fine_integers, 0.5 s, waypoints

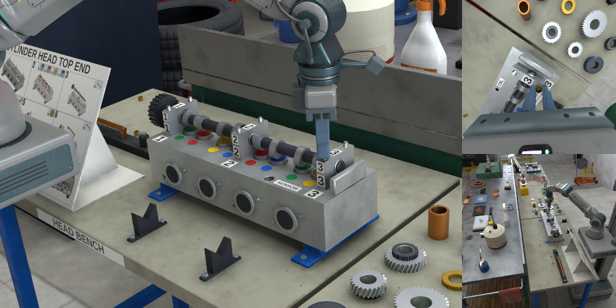R 377 -559 191, 0 0 -100, -78 -62 0, 12. Base. Camera -470 -1262 712, 61 67 -43, 71 -70 -9
37726,-55947,19062,-28259,13614,-18,1214,0,0,0

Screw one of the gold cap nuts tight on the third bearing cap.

37730,-55962,19146,-28259,13614,-15,2314,4,-1,2
